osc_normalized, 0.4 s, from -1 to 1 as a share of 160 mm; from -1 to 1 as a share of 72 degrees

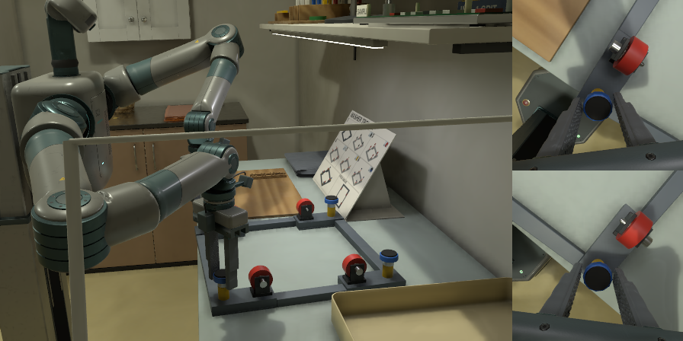R 418 -389 72, 0 0 -100, 58 -81 0, 49. L 383 -11 70, -1 0 -100, 71 -70 0, 49. Base. Camera 401 -1333 594, 10 95 -29, 99 -11 -3

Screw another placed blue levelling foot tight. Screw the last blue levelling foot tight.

[0.000, 0.000, 0.000, 0.000, -0.003, -0.075, 0.24, 0.000, 0.000, 0.000, 0.000, -0.003, -0.070, 0.24, 0.000, 0.000, 0.000]
